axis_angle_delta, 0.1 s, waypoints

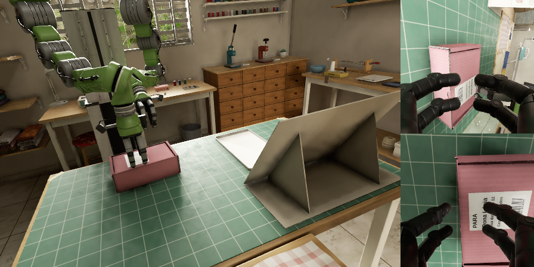R 598 27 98, 2 0 -100, -100 -1 -2, 44, tips 19 -30 147, 18 31 146, -18 30 147, -18 -30 147. L 445 112 139, 81 0 -59, 59 1 81, 16, tips 18 16 130, 18 -16 131, -18 -16 131, -18 16 130. Base. Camera 1274 -6 453, -85 33 -41, 40 91 -9

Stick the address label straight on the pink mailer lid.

right position: -2.7 -0.1 0.1; rotation: 0.53 0.83 -0.13 0.8; gripper: 4.2; thumb: 0.0 0.2 0.0; index: 0.0 -0.2 0.0; middle: 0.0 -0.2 0.0; ring: 0.0 0.2 -0.1
left position: -1.0 4.4 0.9; rotation: -0.06 0.94 0.33 1.5; gripper: 1.5; thumb: 0.0 -0.1 0.0; index: 0.0 0.0 0.0; middle: 0.0 0.0 0.0; ring: 0.0 0.0 0.1
base: 0.0 -0.1 0.0
